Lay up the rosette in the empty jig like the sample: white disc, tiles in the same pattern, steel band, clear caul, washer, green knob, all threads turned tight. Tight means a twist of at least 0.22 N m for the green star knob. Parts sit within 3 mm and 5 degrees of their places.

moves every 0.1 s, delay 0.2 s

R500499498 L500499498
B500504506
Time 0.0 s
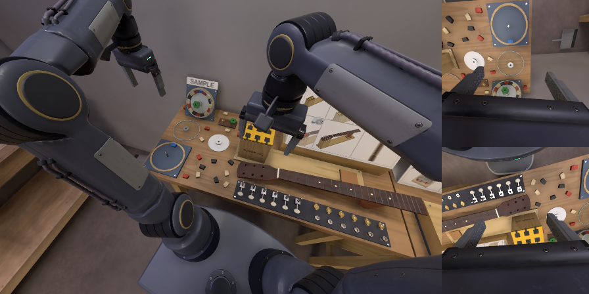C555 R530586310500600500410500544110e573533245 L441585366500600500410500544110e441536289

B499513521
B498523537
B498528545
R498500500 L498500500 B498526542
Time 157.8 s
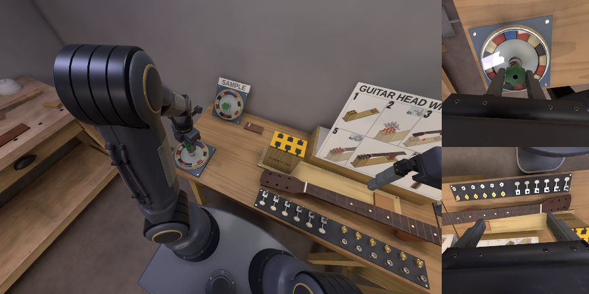C555 R598586275500600500410500544110e581539199 L468646349500600500577500437036e470533293

L499505499500523500500
L500502499500544500500
L500501499500553500500
L500501500500556500500
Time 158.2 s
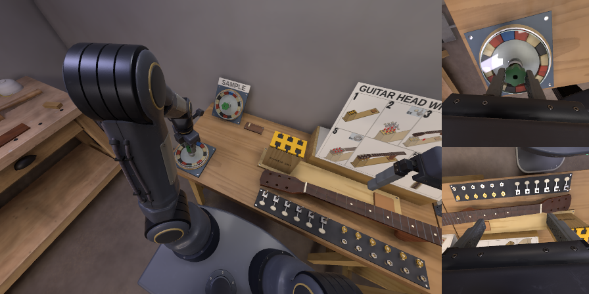C555 R598586275500600500410500544110e581539199 L468649349500600500567500426036e468533295

L499501500500555500500
L499501500501555499500
L499501500501556500500
L499501500500556500500
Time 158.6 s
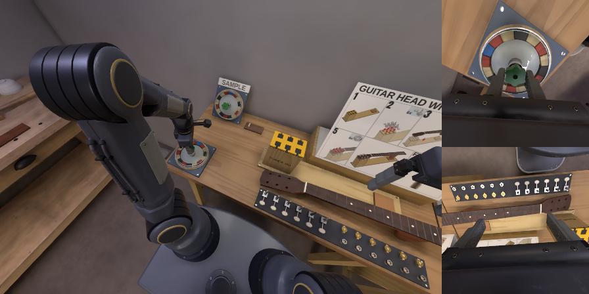C555 R598586275500600500410500544110e581539200 L468649349500600500491500400036e460534296

L500501500500556500500
L500501500501555500500
L500501500501556500500
L500501500501556500500
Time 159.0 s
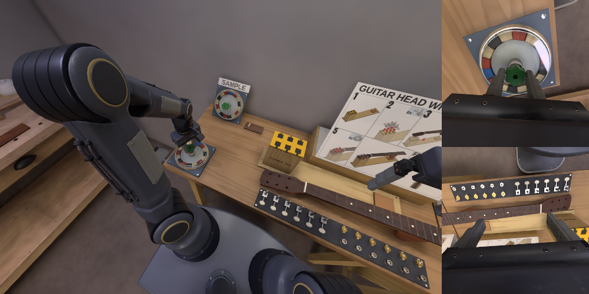C555 R598586275500600500410500544110e581539200 L468649349500600500420500440036e454534296

L500501500500555500500
L500501500500555500500
L500501500501555500500
L500501500501556500500
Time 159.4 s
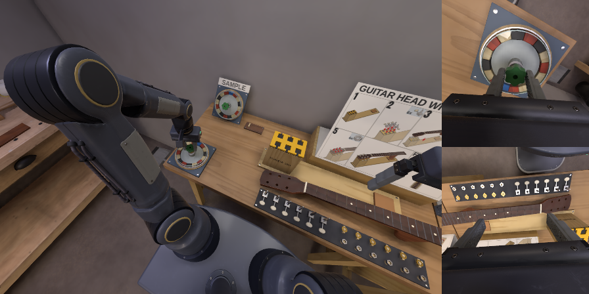C555 R598586275500600500410500544110e581539200 L468649349500600500402500520036e451535296

L500501500500556500500
L500501500500555500500
L500501500501556500500
L500501500501556500500
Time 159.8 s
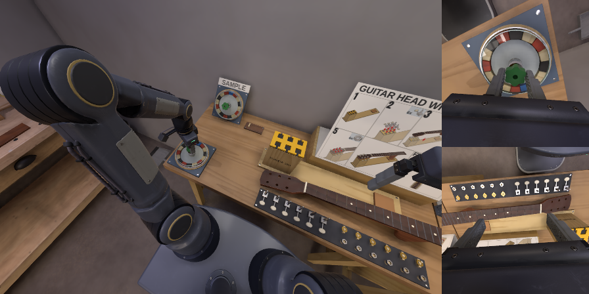C555 R598586275500600500410500544110e581539199 L468649349500600500449500586036e449535297

L500501500501555500500
L500501500501555500500
L500501500501555500500
L500501500501556500500
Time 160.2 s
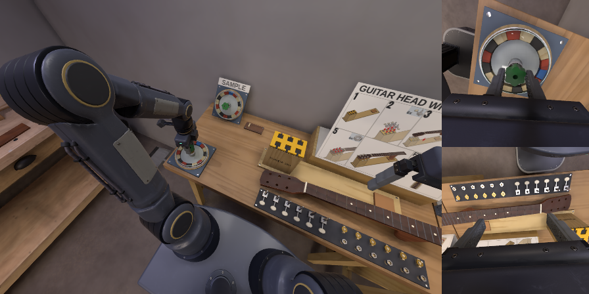C555 R598586275500600500410500544110e581539199 L468649349500600500531500595036e448536297

L500501500501555500500
L500501500501551500500
L500501500501532500500
L500501499500511500500
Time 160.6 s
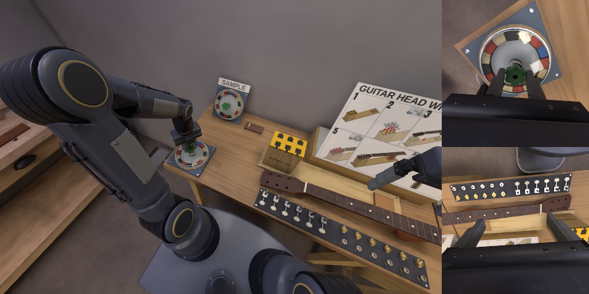C555 R598586275500600500410500544110e581539199 L468649349500600500591500541036e447536297

hold
hold
L500501499500500500510
L500501499500500500509
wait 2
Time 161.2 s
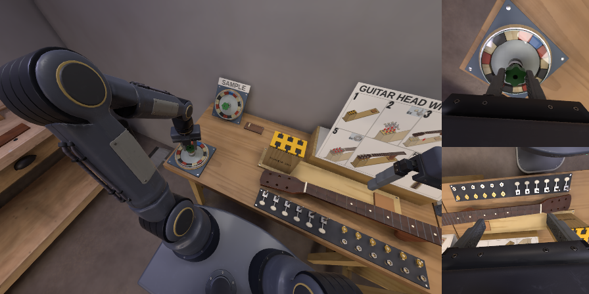C555 R598586275500600500410500544110e581539199 L468649349500600500599500513036e446536297

hold
hold
L500499500500496499500
L500499500500476499500
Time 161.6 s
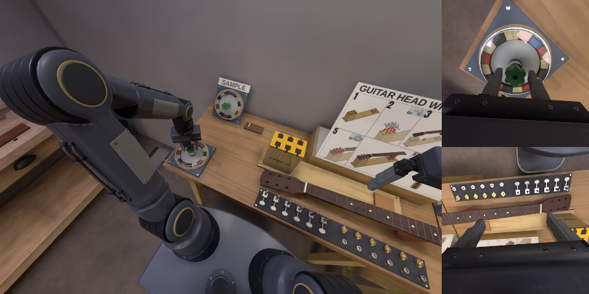C555 R598586275500600500410500544110e581539199 L468650349500600500599500513045e446536297

L499499499500454500500
L500499499500445500500
L500500499500444500500
L500500499500442500500e507498500
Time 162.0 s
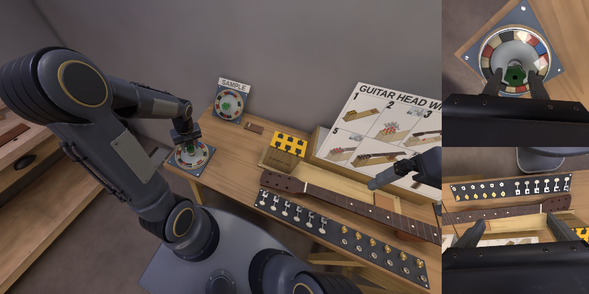C555 R598586275500600500410500544110e581539199 L468649349500600500588500548045e446536297

L499499499500443500500
L500499499500443500500
L499500499499443500500
L500500500500444500500
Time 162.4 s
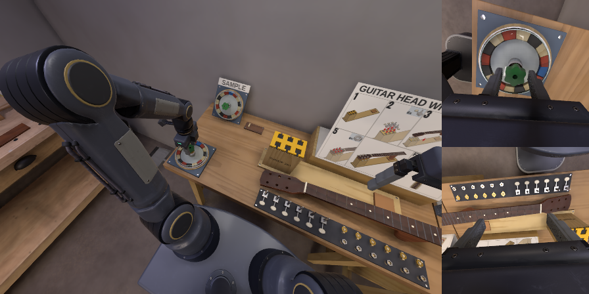C555 R598586275500600500410500544110e581539199 L468649349500600500521500598045e448536297

L500499500500444500500
L500499499500442499500
L499499499500443499500
L499500499500443500500
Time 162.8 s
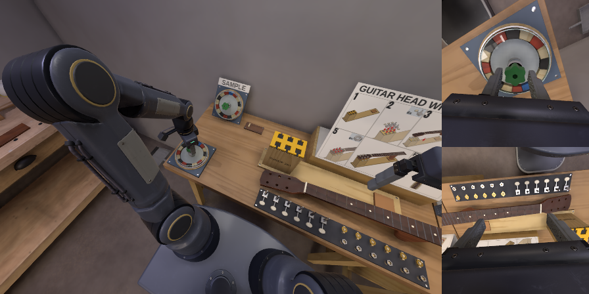C555 R598586275500600500410500544110e581539199 L468649349500600500438500579045e450535297

L500500499499443500500
L500499499500443500500
L500499499500443500500
L500500499500443499500e510498499
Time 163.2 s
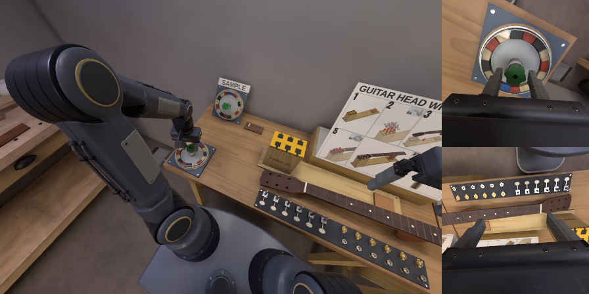C555 R598586275500600500410500544110e581539199 L468649349500600500400500503045e452535297

L500500500500443499500
L500499500500444500500
L499499499500443500500
L499499499500443500500
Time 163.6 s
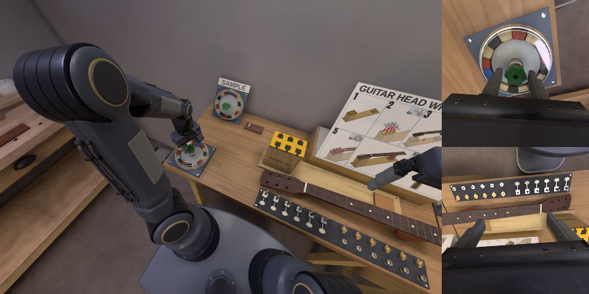C555 R598586275500600500410500544110e581539199 L468649349500600500433500426045e455534296

L500500499500443500500
L500500499500444500500
L500499499500448500460
L500499499500467500460
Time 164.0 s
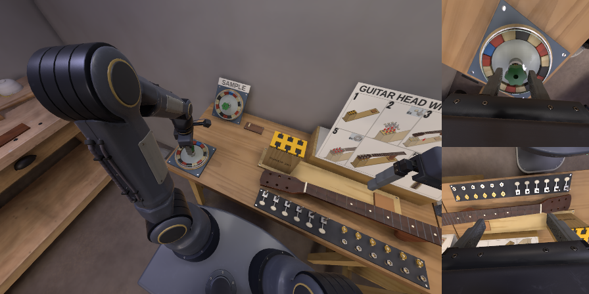C555 R598586275500600500410500544110e581539199 L468649349500600500515500401045e461534296

L500500499500489500460
L499500499
L499499499500500499462
hold
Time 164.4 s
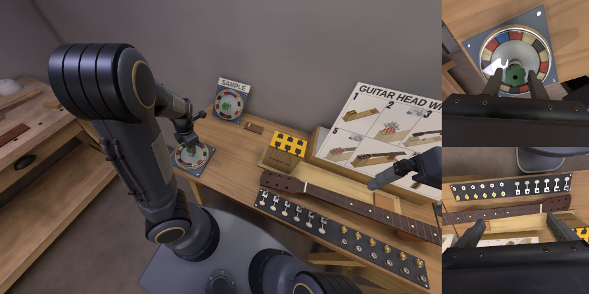C555 R598586275500600500410500544110e581539199 L468649349500600500561500421038e466533296

L499499499500504500500
L499499499500525500500
L499500499500546500500
L499500499500555500500
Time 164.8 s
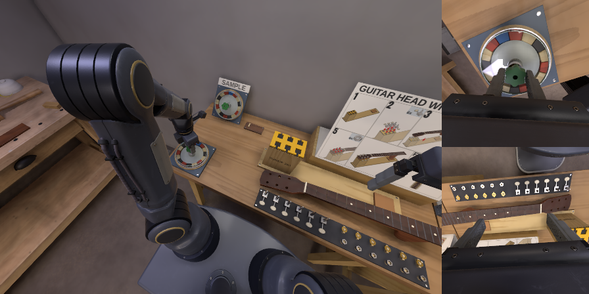C555 R598586275500600500410500544110e581539199 L468649349500600500559500419036e465533296

L499500500500557500500
L499499500501557500500
L499499500501556500500
L499499500501557500500
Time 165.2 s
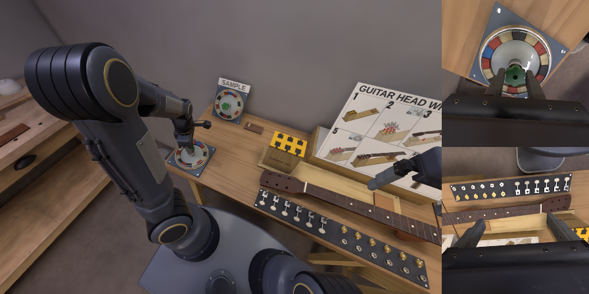C555 R598586275500600500410500544110e581539199 L468649349500600500485500401036e458534296

L499499500501557500500
L499499501501557500500
L499499501501558500500
L500499501501557500500
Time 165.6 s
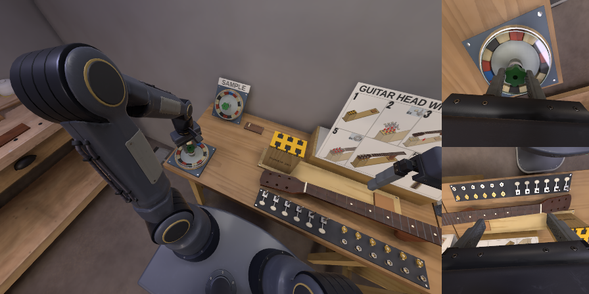C555 R598586275500600500410500544110e581539199 L468649349500600500415500447036e453535296

L500499501501556500500
L500499501501557500500
L500499501501557500500
L500499501501558499500
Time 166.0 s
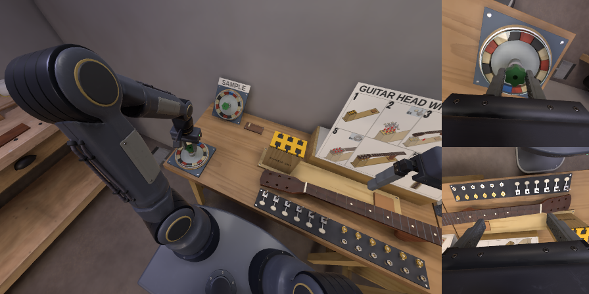C555 R598586275500600500410500544110e581539199 L468649349500600499405500532036e451535297

L501499501501557499500
L501499500501557500500
L501499500501557500500
L501499500501558500500
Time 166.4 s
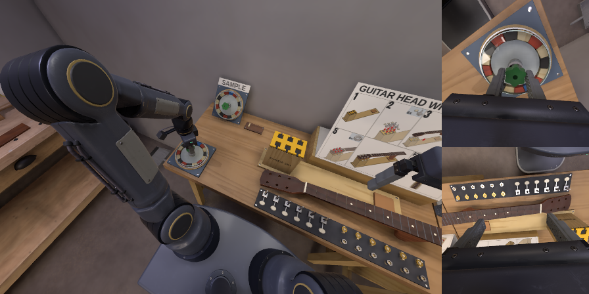C555 R598586275500600500410500544110e581539199 L468649349500600500463500593036e449536297

L501499500501556500500
L501499500500557500500
L501499499500556500500
L501499499501556499500
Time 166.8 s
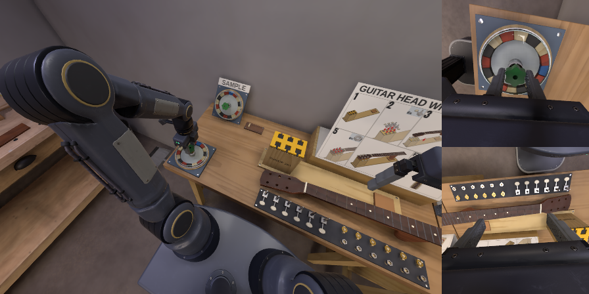C555 R598586275500600500410500544110e581539199 L468649349500600500548500588036e447536297

L501499499500554499500
L500499499500533500500
hold
hold
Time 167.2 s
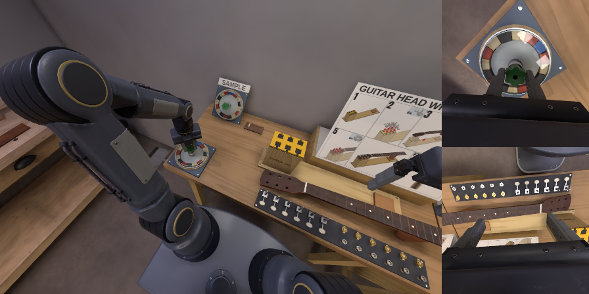C555 R598586275500600500410500544110e581539199 L468650349500600500597500523036e446536297

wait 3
L500499498
hold
hold
L500499498500500499510
L500499498500500499509
L500499498500500500500
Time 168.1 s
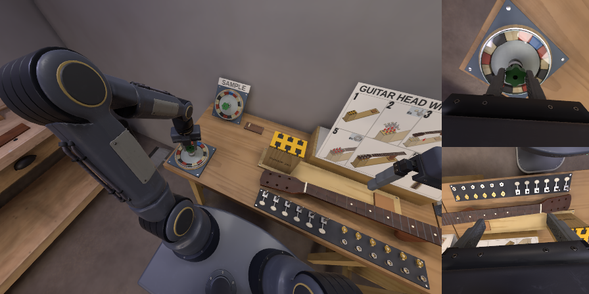C555 R598586275500600500410500544110e581539199 L468650349500600500599500513036e446536297

hold
L500500499500487500500
L500500499500464500500
L500499500500448500500
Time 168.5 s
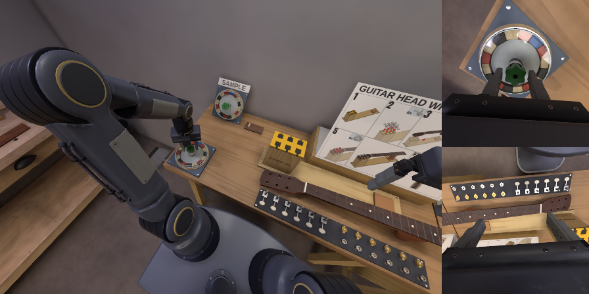C555 R598586275500600500410500544110e581539199 L468649349500600500599500513045e446536297

L500499500500445499500
L499500499500444500500e506498499
L499500499500444500500
L500499499500443500500
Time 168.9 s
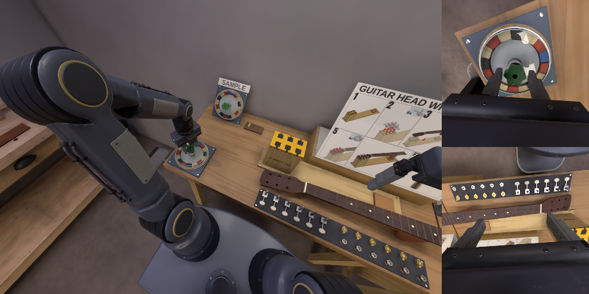C555 R598586275500600500410500544110e581539199 L468649349500600500568500573045e447536297

L500499499500442500500
L500499499500443500500
L500500499500444500500
L499500499500443500500
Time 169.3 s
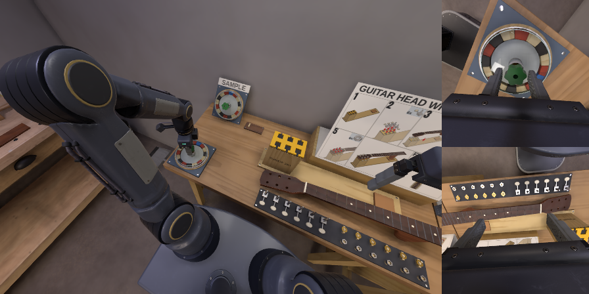C555 R598586275500600500410500544110e581539199 L468649349500600500488500599045e449536296

L499499500500442499500
L500499500500443499500
L500500499500443500500
L500500499500443500500
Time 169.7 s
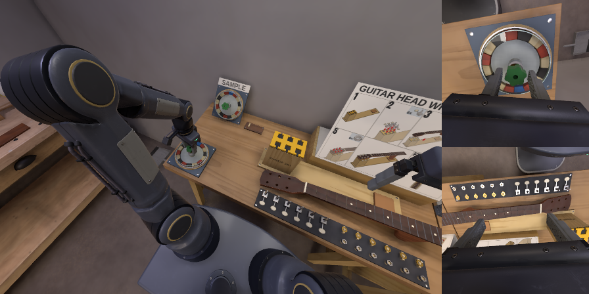C555 R598586275500600500410500544110e581539199 L468649349500600500416500555045e450535296

L500499499500443499500e508498500
L500499499500443499500
L500499499500442500500
L499500499499442500500
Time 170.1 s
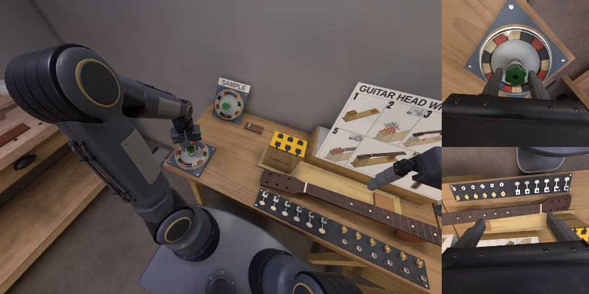C555 R598586275500600500410500544110e581539199 L468650349500600500404500472045e452535296

L499500500500443499500
L500500500500443500500
L500499499500444500500
L500499499500442500500
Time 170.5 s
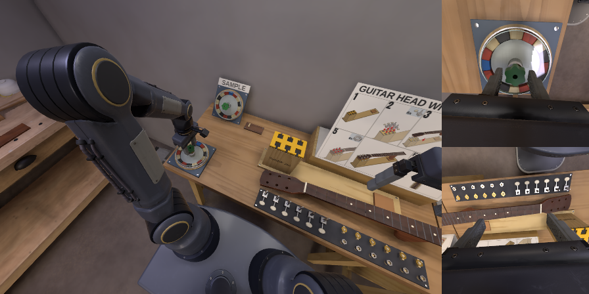C555 R598586275500600500410500544110e581539199 L468650349500600500461500408045e456534296

L500500499500443500500e519499498
L499500499500456500460
L499499499500479500460
L500499499500495500460
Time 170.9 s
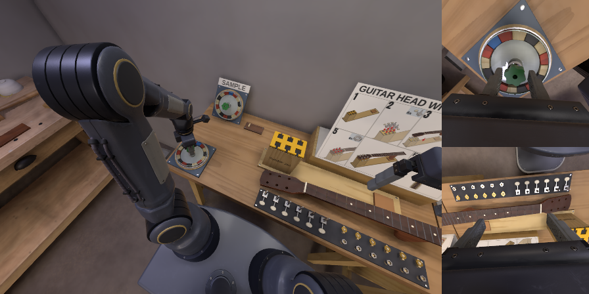C555 R598586275500600500410500544110e581539199 L468650349500600500545500411045e463533296

hold
L500500499500501500463
hold
L500500499500513499500
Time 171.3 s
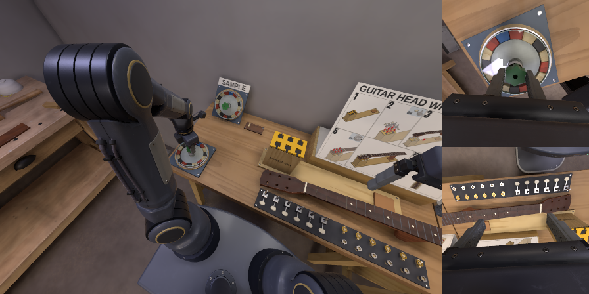C555 R598586275500600500410500544110e581539199 L468649349500600500561500421036e465533296

L500500499500536500500
L500500499500553500500
L500500499500557499500
L500500499500558500500
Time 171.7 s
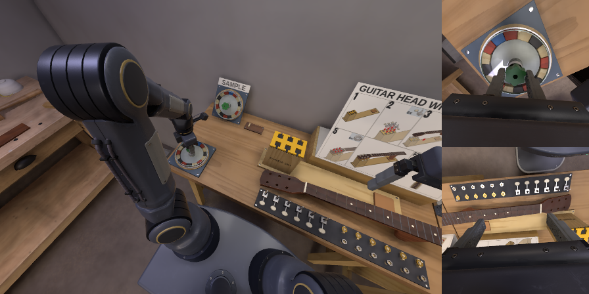C555 R598586275500600500410500544110e581539199 L468649349500600500539500408036e462533296

L500500499500557500500
L500500499500558500500
L500500499500558500500
L500500499500557500500
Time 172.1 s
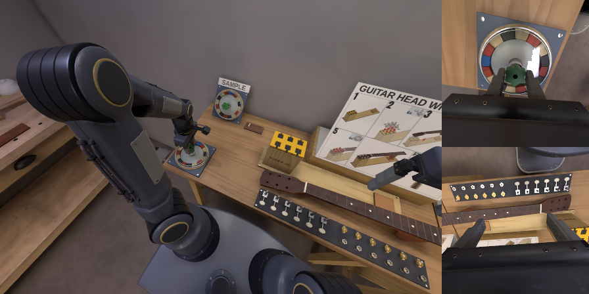C555 R598586275500600500410500544110e581539199 L468649349500600500455500411036e456534296

L500500499500557500500
L500500499500557500500
L500500499500558500500
L500500499500558500500
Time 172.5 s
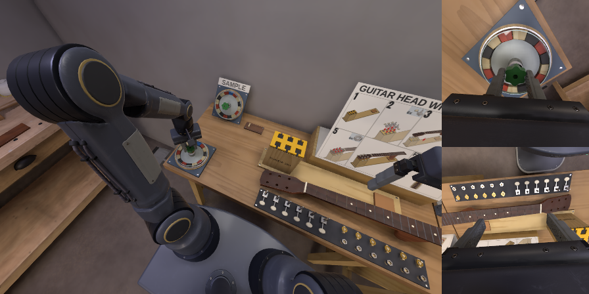C555 R598586275500600500410500544110e581539199 L468649349500600500403500477036e452535296

L500500499500558500500
L500500499500556500500
L500500499500557500500
L500500499501558500500
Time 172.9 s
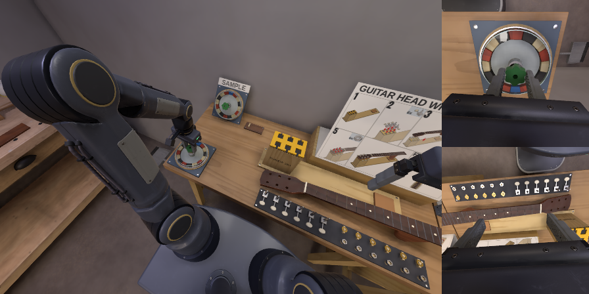C555 R598586275500600500410500544110e581539199 L468649349500600500420500560036e450535297

L500500499501556500500
L500500499500557500500
L500500499501557500500
L500500499501558500500
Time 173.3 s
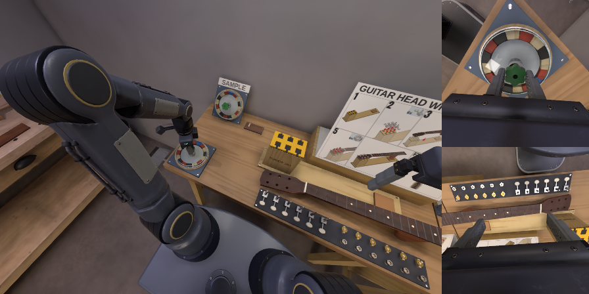C555 R598586275500600500410500544110e581539199 L468649349500600500495500600036e448536297

L500500499501556500500
L500500499501557500500
L500500499501558500500
L500500499500544500500
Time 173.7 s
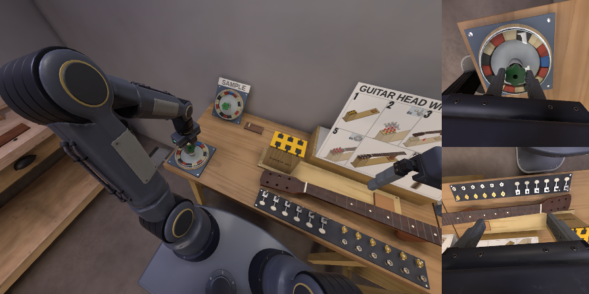C555 R598586275500600500410500544110e581539199 L468650349500600500573500569036e447536297

L500500499500521500500
hold
hold
L500500499500500500510
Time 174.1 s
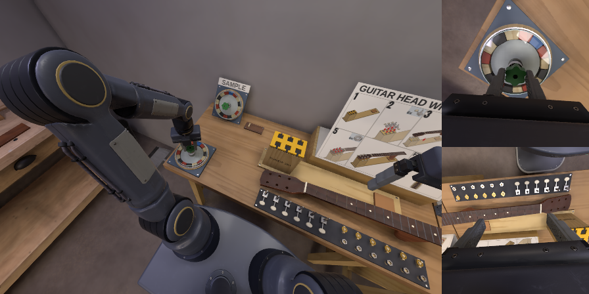C555 R598586275500600500410500544110e581539199 L468650349500600500599500513036e446536297

L500500499500500500509
hold
hold
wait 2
L500499500500496500500
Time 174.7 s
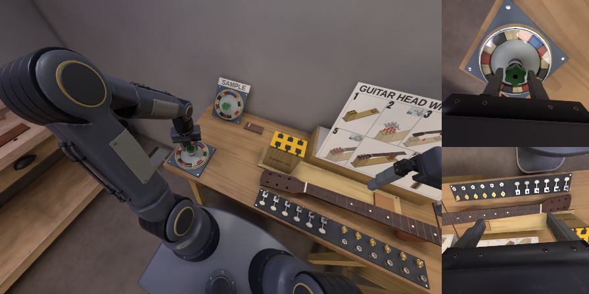C555 R598586275500600500410500544110e581539199 L468650349500600500599500513046e446536297

L500499500500476500500
L499499499500454500500
L499499499500446500500
L500500499500443500500e506498499
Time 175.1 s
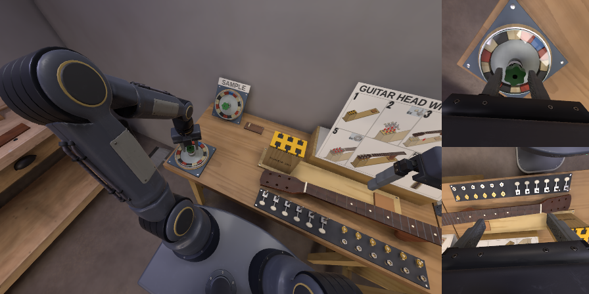C555 R598586275500600500410500544110e581539199 L468650349500600500598500521045e446536297

L500500499500442500500
L500499499500444500500
L499499499500443500500
L499500500500444500500
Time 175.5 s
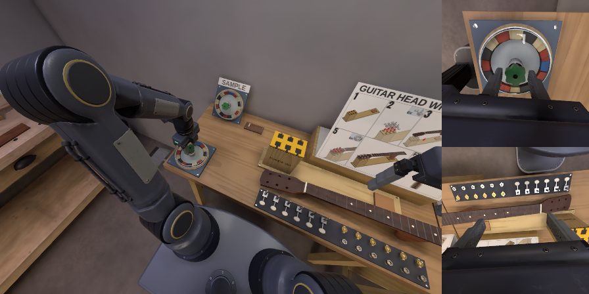C555 R598586275500600500410500544110e581539199 L468650349500600500541500591045e448536297

L500500500500444500500
L500499499500442500500
L500499499500442500500
L500500499500443499500
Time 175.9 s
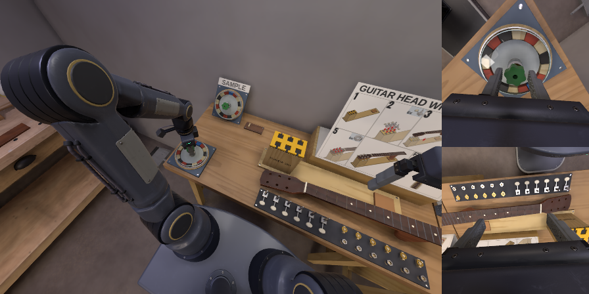C555 R598586275500600500410500544110e581539199 L468650349500600500457500590045e449536297

L500500499500444499500
L499500499500442500500
L500499499500443500500e509498500
L500499499500444500500
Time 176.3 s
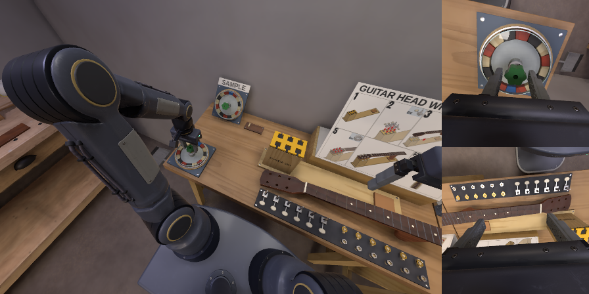C555 R598586275500600500410500544110e581539199 L468650349501600500403500525045e450535296

L500499500500443500500
L499500500500442499500
L499500499500443499500
L500500499500443500500
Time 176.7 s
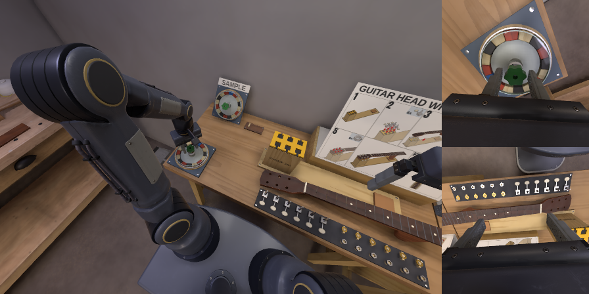C555 R598586275500600500410500544110e581539199 L468650349500600500419500442045e454534296

L500499499500444500500
L500499499500444500500
L500500499500443499500
L500500500500447499460e519499499
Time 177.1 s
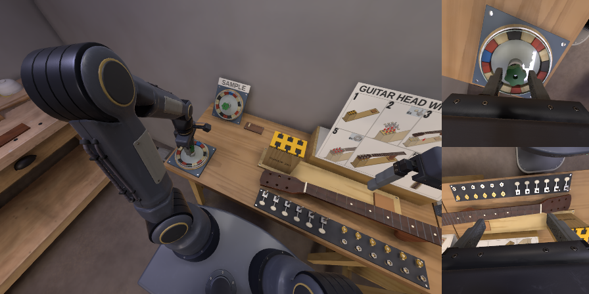C555 R598586275500600500410500544110e581539199 L468650349500600500492500400045e458534296

L499499499500468500460
L500499499500489500460
hold
hold
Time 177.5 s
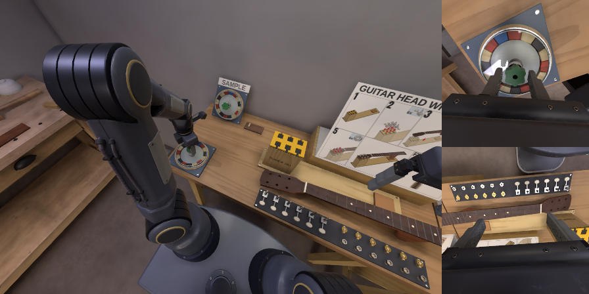C555 R598586275500600500410500544110e581539199 L468649349500600500560500420045e464533296

L500500499500501500463
L500500499500505500500
L500500499500524500500
L500500499500545500500
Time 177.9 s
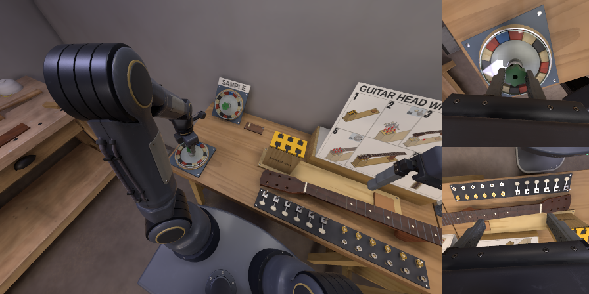C555 R598586275500600500410500544110e581539199 L468650349500600500561500421036e465533296

L500500499500555500500
L500500499500557500500
L500500499500556500500
L500500499501558500500
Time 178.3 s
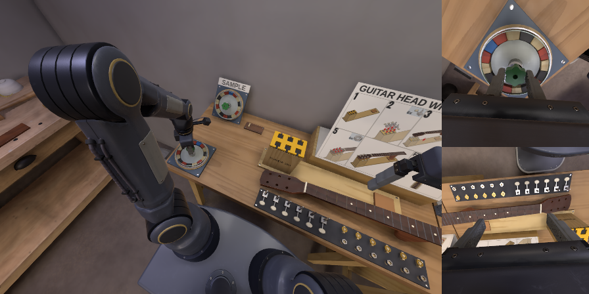C555 R598586275500600500410500544110e581539199 L468650349500600500507500400036e459534296

L500500499501558500500
L500500499501556500500
L500500499501556500500
L500500499501558500500
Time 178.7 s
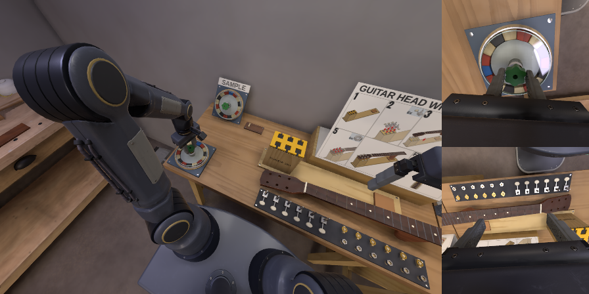C555 R598586275500600500410500544110e581539199 L468650349500600500436500423036e454534296

L500500499500557500500
L500500499500558500500
L500500499500556500500
L500500499500557500500
